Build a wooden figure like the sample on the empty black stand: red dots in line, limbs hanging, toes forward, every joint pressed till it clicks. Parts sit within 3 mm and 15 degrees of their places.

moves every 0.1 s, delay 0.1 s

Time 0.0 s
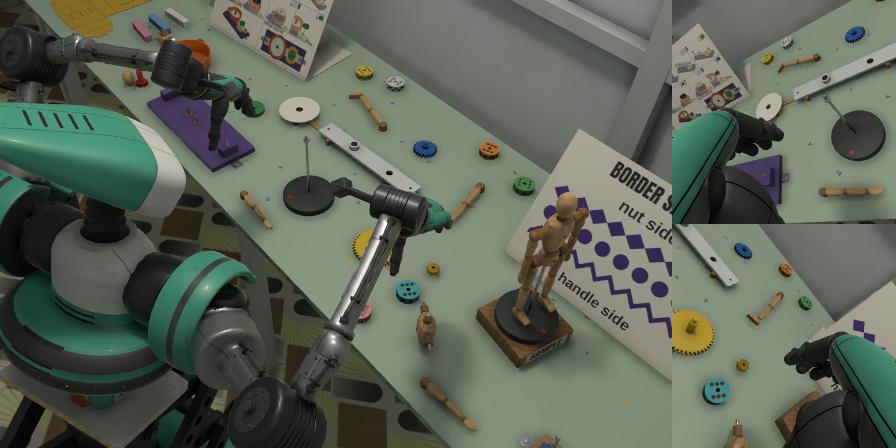C548 R529719434500600500550500587096t515488623i521606624m504606625r487607622l472604602e479697343 L450708499501600499450500413096t515512623i521394624m504394625r487393622l472396602e362678514

hold
B502501498
B508503494
L500500501 B516507488
B523510483
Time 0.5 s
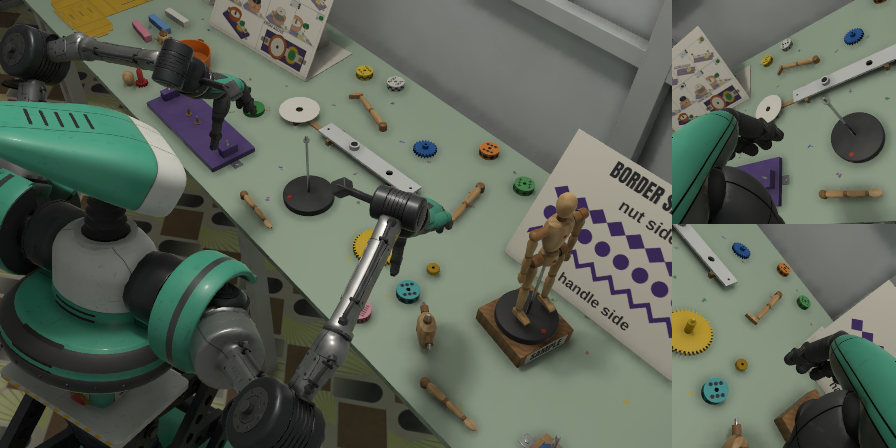C548 R529719434500600500551500586096t515488623i521606624m504606625r487607622l472604602e479697344 L451707499501600500449500414096t515512623i521394624m504394625r487393622l472396602e363678515

B529513478
B534514474
R500499500 B537515471
B538516470
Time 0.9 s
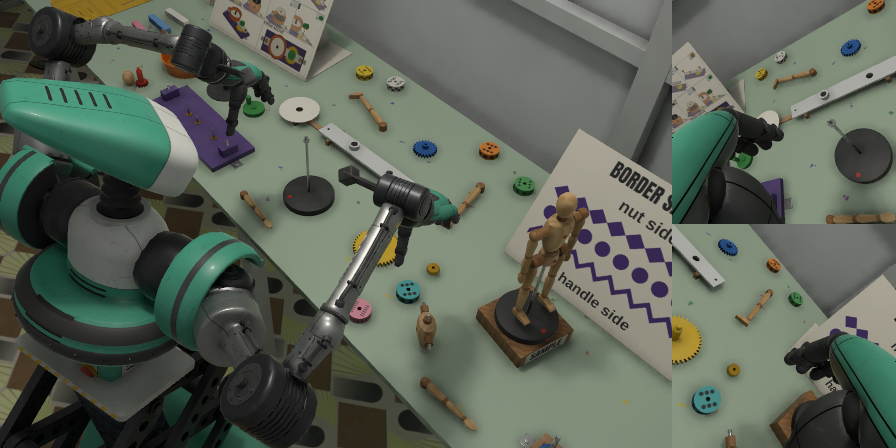C548 R533719439500600500557500582096t515488623i521606624m504606625r487607622l472604602e476697352 L459708510501600499443500418096t515512623i521394624m504394625r487393622l472396602e372678530

B538516470
B536515472
B532514476
B526512480
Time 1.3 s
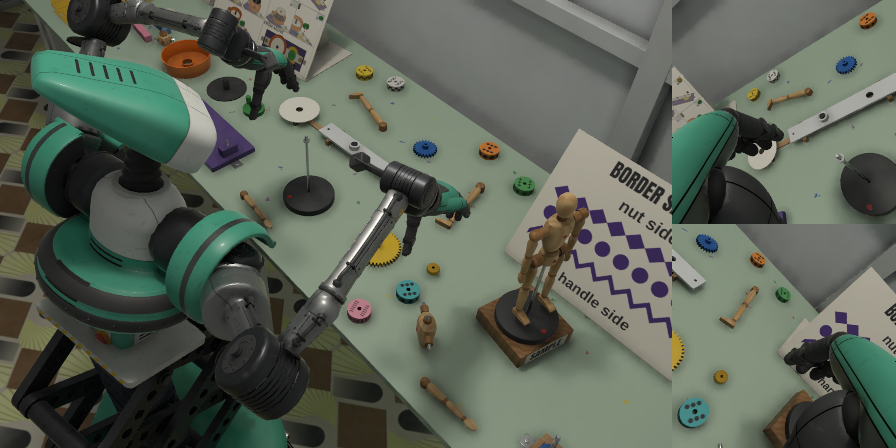C548 R537719444500600500563500577096t515488623i521606624m504606625r487607622l472604602e474697361 L470708521500600499436499423096t515512623i521394624m504394625r487393622l472396602e385678548

B520508485
B512505490
hold
hold
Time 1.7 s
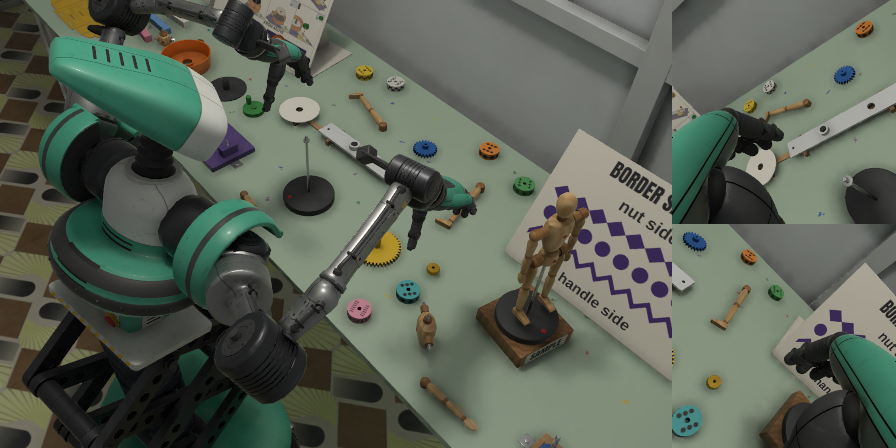C548 R540720446499600500566501575096t515488623i521606624m504606625r487607622l472604602e472697367 L475708525500600499433499426096t515512623i521394624m504394625r487393622l472396602e392678557

hold
hold
hold
Re503503499
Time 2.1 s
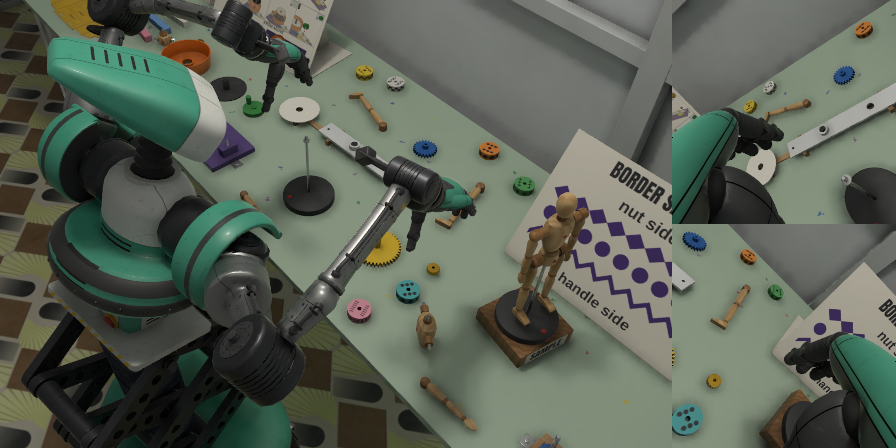C548 R539719446500600500566500575096t515488623i521606624m504606625r487607622l472604602e472697367 L475708525500600499433500426096t515512623i521394624m504394625r487393622l472396602e393678558

Re511514497
Re518524496
Re522527498
Re522527500
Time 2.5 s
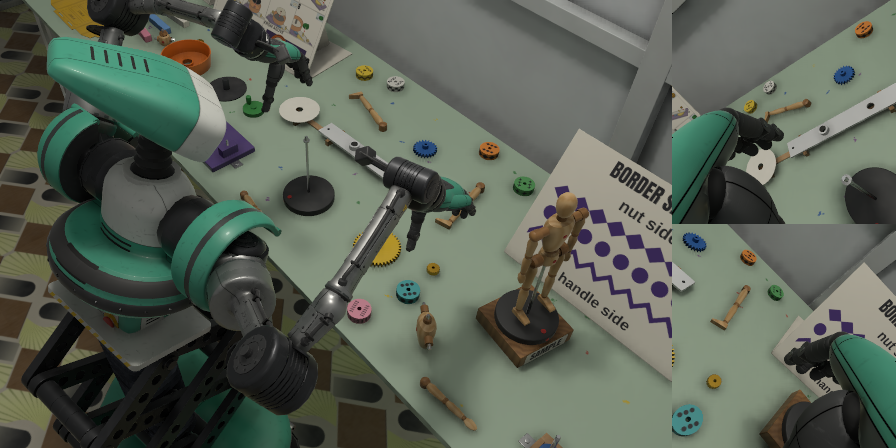C548 R539719446500600500566500575096t515488623i521606624m504606625r487607622l472604602e476703366 L475708525500600499433500426096t515512623i521394624m504394625r487393622l472396602e392678558

R500500500e522526502
Re520525503
R499500500500500501500e519523504
Re519522506
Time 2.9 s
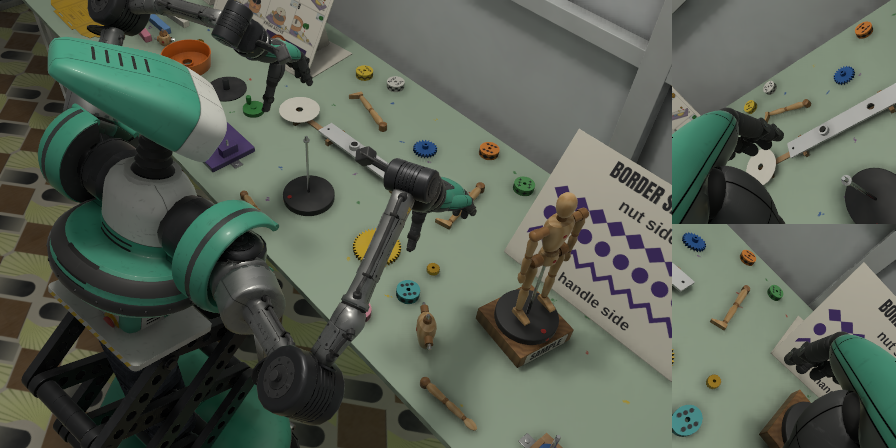C548 R539719446500600500566500575096t515488623i521606624m504606625r487607622l472604602e485714366 L475708525500600499433500426096t515512623i521394624m504394625r487393622l472396602e392678558

R500500500e516519506
Re515517507
Rt500501500i500499500m500499500r500499500l500499500e514516507
R502503505500501500500t500506501i500494501m500493500r500493500l500495503
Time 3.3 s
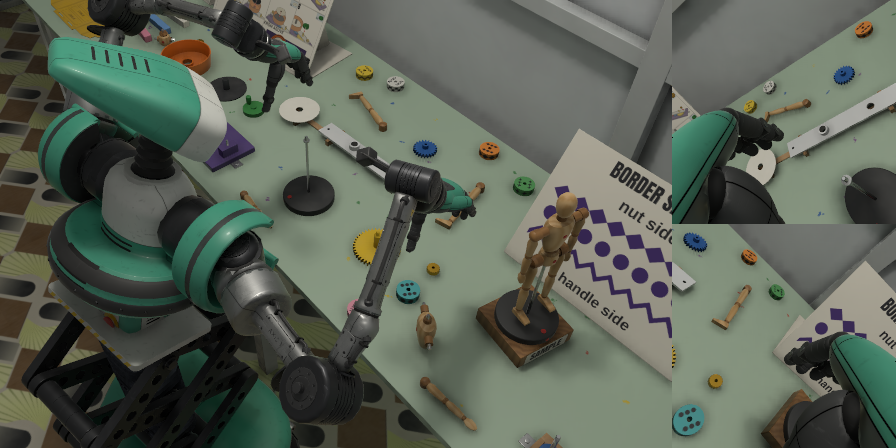C548 R539719446499600500566500575096t515488623i521605624m504606625r487606622l472604602e494724369 L475708525500600499433500426096t515512623i521394624m504394625r487393622l472396602e392678558

R504508512500503500500t500511501i500489501m500488500r500488500l500492504
R509516523499506500500t500515501i500486501m500488500r500488500
R514523534499509500500t500513500i500488500m500488500r500488500l501493503
R518529543500512500500t500512500i500489500m500488500r500488500l501493503
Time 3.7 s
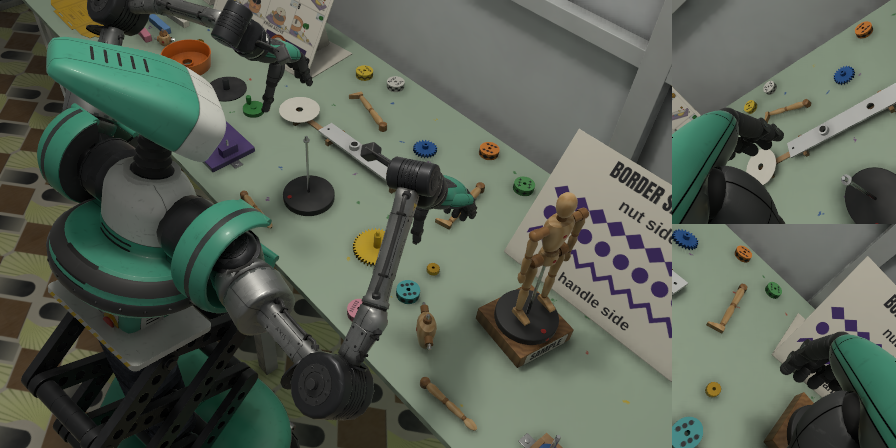C548 R542724453499600500571501570075t515502625i521591626m504593625r488593622l472596606e497724371 L475708525500600499433500426096t515512623i521394624m504394625r487393622l472396602e392678558

R521533548500514500500t500503500i500500499m500499500r500494500l500492502
R522534551500516499500t501516499i500493500m500496500r500495500l500491501
R523532553500517499500t500503500i500497500m500496500l500497500
R524530553500519499500i500496500l500498500
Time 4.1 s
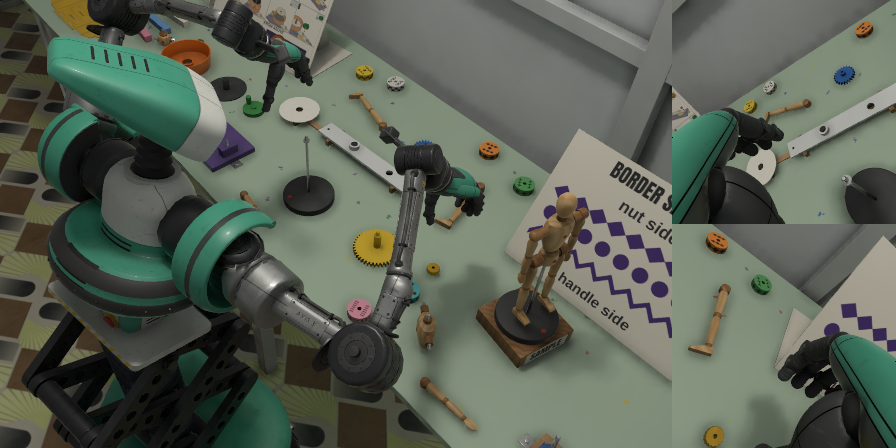C548 R553739476499600499586501551052t516516624i521582625m504584625r488583622l473585609e513723387 L475708525500600499433500426096t515512623i521394624m504394625r487393622l472396602e392678558

R525529554500520499500m500497500r500499500e534510556
R526526555501523499500e529509561
R527522555501525499500e524506568
R528522555500527499500e517505573
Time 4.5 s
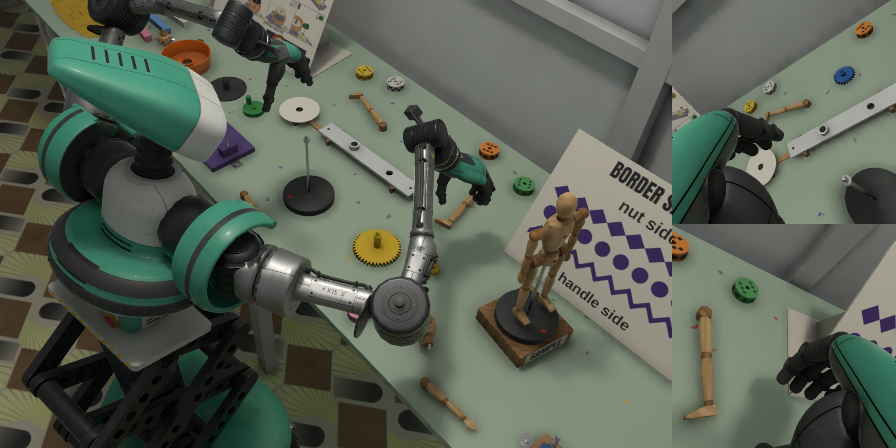C548 R563749496498600500597501525054t515512624i521581625m504582625r488582622l472584609e524726405 L475708525500600499433500426096t515512623i521394624m504394625r487393622l472396602e392678558

R529521555499529498500e509503577
R528522552499529498500
R527524548500529499500
R524525539500525499500
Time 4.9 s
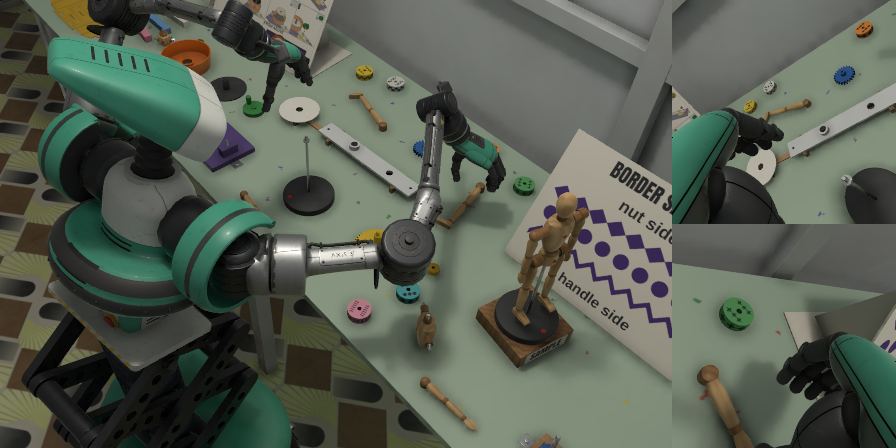C548 R575758519499600500599501484054t515512624i521581625m504582625r488582622l472584609e529728438 L475708525500600499433500426096t515512623i521394624m504394625r487393622l472396602e393678557

R518526529500520498500
R511522517500513498500
R506517507501507499500
R503510501
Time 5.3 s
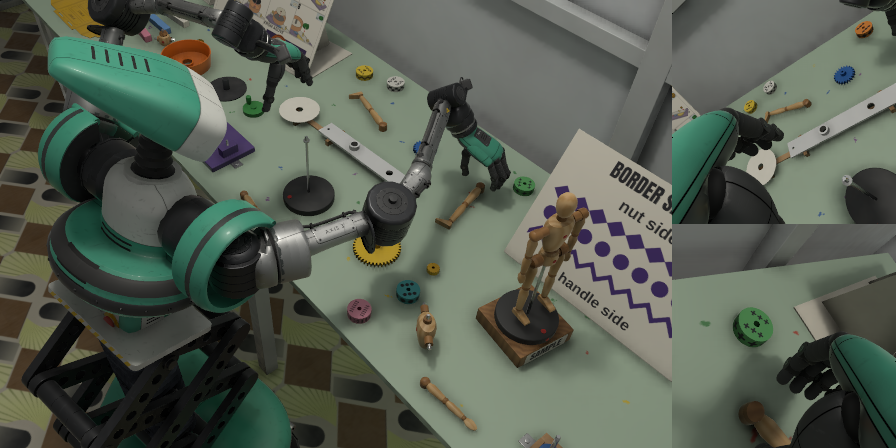C548 R583769530499600500591501459054t515512624i521581625m504582625r488582622l472584609e522730463 L475708525500600499433500426096t515512623i521394624m504394625r487393622l472396602e392678558

hold
R500500500500500499500
hold
hold
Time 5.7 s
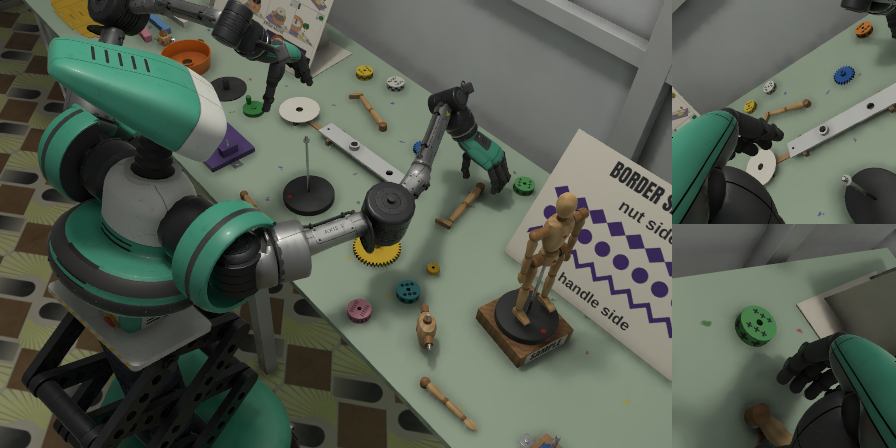C548 R583770530500600500591500459054t515512624i521581625m504582625r488582622l472584609e522731463 L475708525500600499433500426096t515512623i521394624m504394625r487393622l472396602e392678558

hold
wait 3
R500499499
hold
hold
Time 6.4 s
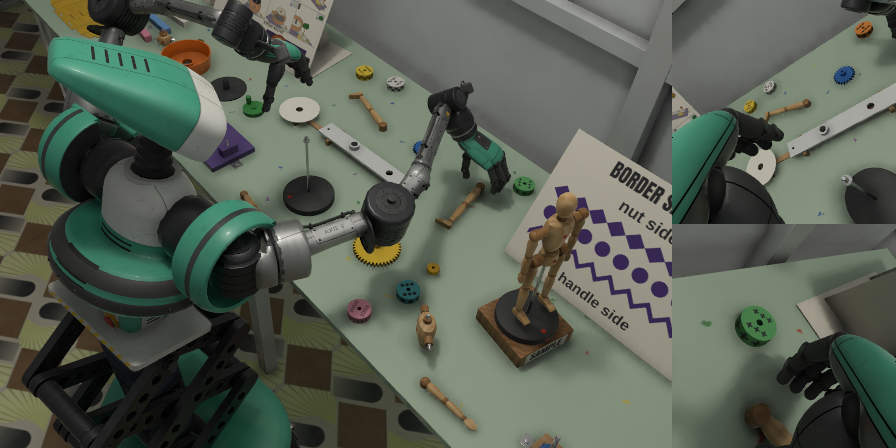C548 R583770530500600500591500459054t515512624i521581625m504582625r488582622l472584609e522731463 L475708525500600499433500426096t515512623i521394624m504394625r487393622l472396602e392678558

R499500500i500499500m500499500l500499500
R499505500t500506500i500494500m500494500r500494500l500494500
R500511499t500511500i500489500m500490500r500489500l500489500
R500516499t500511499i500495500m500497499r500494500l500494500
R500518499t499500500m500499500r500499500l500499500
